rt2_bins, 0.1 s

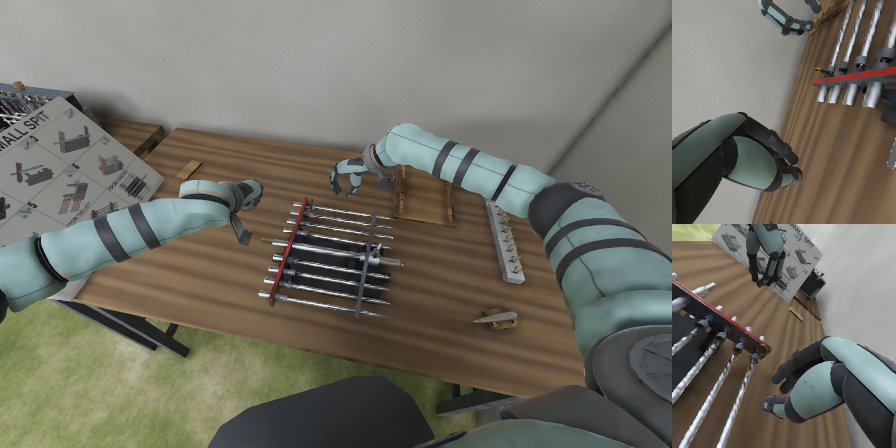R 579 -172 129, 2 13 -99, 62 77 12, 14, tips 12 26 105, 18 53 105, 3 52 106. L 586 55 133, 39 15 -91, -70 69 -18, 3, tips 13 -32 105, 18 -47 105, 3 -47 105. Base. Camera 112 -21 612, 60 -17 -78, -25 -97 2

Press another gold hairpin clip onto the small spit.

0 124 110 128 128 130 115 211 128 128 128 128 128 128 128 128 128 128 128 128 128 128 128 245 128 128 128 128 128 128 128 128 128 128 128 128
